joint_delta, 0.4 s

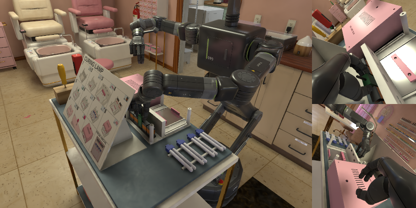R joints 83 94 -70 125 124 -43 -32, 385 -264 192, 19 31 -93, 56 74 37, 24, tips 15 27 124, 24 65 126, 6 67 125, -10 40 66, -21 39 60. L joints 87 17 -77 55 109 -74 -58, 585 25 84, -1 0 -100, 4 100 0, 24, tips 15 -27 124, 25 -66 125, 8 -66 125, -10 -43 56, -22 -42 51. Torso joints 239. Base. Camera 979 609 577, -53 -66 -53, -79 62 2

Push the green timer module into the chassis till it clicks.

R463507528484212465862492t500506499i499496499m500497499r500500499l500500500 L506502498501503496504508t500505500i500495500m500495500r500500501l501500500 B500500500
